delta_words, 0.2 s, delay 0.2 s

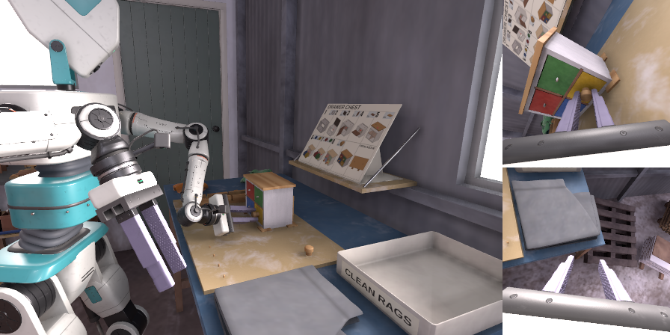R -130 265 414, 44 88 -16, -5 -15 -99, 55. L 3 395 973, 73 26 63, 22 78 -58, 25. Base. Camera 448, 0 22 98, 100 0 0

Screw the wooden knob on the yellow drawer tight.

R right 0 L away 1 tipnear 8 tipright 3 open 15 B500500500
